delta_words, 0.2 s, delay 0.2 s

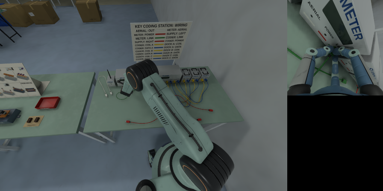R -141 714 618, -6 60 80, 86 -38 35, 4, tips 0 -13 145, 1 0 139, -14 8 145. Base. Head -11 56. Camera 767, 0 83 56, 100 0 0

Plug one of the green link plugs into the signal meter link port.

R right 1 down 1 near 2 tipaway 1 open 11t499525484i486492489m528478475 B500500500
